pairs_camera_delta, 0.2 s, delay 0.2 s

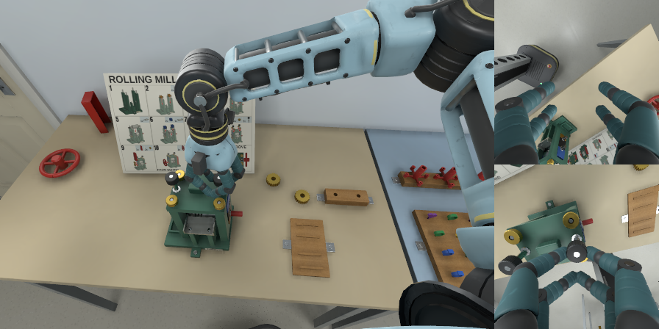R -63 42 482, -3 68 74, 95 25 -20, 17, tips 18 -16 130, 19 17 130, -19 5 126, -19 -5 126. L -460 156 331, 1 63 78, -72 -54 44, 56, tips 19 36 131, 19 -36 131, -19 -36 131, -19 36 131. Base. Camera 1485, 0 -62 -78

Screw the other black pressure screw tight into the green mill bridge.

R: position x=-14 y=-12 z=+8 rotation rx=-0.2 ry=+39.7 rz=+49.5 grip=-15 thumb thumb_x=+0 thumb_y=+34 thumb_z=-22 index index_x=+0 index_y=-49 index_z=-41 middle middle_x=+0 middle_y=-33 middle_z=-30 ring ring_x=+0 ring_y=+34 ring_z=-30 | L: position x=+0 y=+0 z=+0 grip=+1 thumb thumb_x=+0 thumb_y=+0 thumb_z=+0 index index_x=+0 index_y=+0 index_z=+0 middle middle_x=+0 middle_y=+0 middle_z=+0 ring ring_x=+0 ring_y=+1 ring_z=+0
